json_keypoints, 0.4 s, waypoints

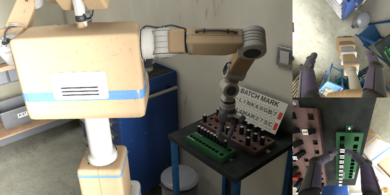R 123 -522 77, -2 2 -100, -64 77 3, 18, tips 0 -17 146, 0 18 147. L 397 99 388, 0 0 -100, 0 -100 0, 126, tips 0 75 146, 0 -74 147. Base. Camera -1059 -342 859, 89 11 -44, 9 -99 -8
{"right": {"points": [124.9, -524.3, 196.6, 135.0, -536.3, 76.1, 110.5, -507.0, 77.2], "thumb": [0.0, -16.8, 146.0], "index": [0.0, 18.0, 146.9]}, "left": {"points": [397.8, 98.5, 507.6, 397.4, 25.7, 387.5, 397.5, 171.8, 387.8], "thumb": [0.0, 74.6, 146.0], "index": [0.0, -74.1, 146.5]}, "base": [0.0, 0.0, 0.000]}

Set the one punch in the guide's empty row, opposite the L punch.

{"right": {"points": [142.3, -616.6, 204.3, 155.2, -631.6, 84.2, 129.2, -600.4, 84.4], "thumb": [0.0, -18.3, 146.0], "index": [0.0, 18.6, 146.9]}, "left": {"points": [398.0, 98.2, 508.0, 397.5, 25.3, 387.9, 397.6, 171.4, 388.1]}, "base": [-0.1, -0.1, 0.000]}
